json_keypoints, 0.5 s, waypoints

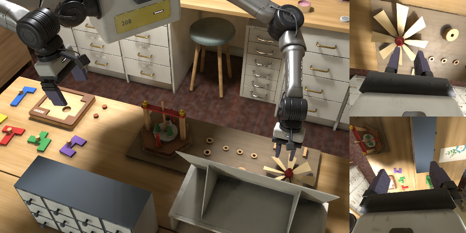R 389 -343 525, 18 12 -98, 66 -75 3, 94. L 621 243 126, 22 -19 -96, -79 -61 -6, 36. Base. Camera 1169 -419 1149, -63 30 -72, 47 88 -5
{"right": {"points": [367.8, -357.1, 642.3, 351.5, -300.4, 523.3, 427.2, -385.6, 527.0]}, "left": {"points": [594.1, 266.4, 241.2, 598.5, 226.2, 124.8, 642.5, 260.5, 128.1]}, "base": [0.0, 0.0, 0.000]}

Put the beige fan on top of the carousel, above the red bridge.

{"right": {"points": [367.8, -357.2, 642.4, 351.5, -300.5, 523.3, 427.2, -385.6, 527.0]}, "left": {"points": [617.3, 280.4, 215.4, 627.9, 234.9, 101.4, 664.0, 277.6, 101.4]}}
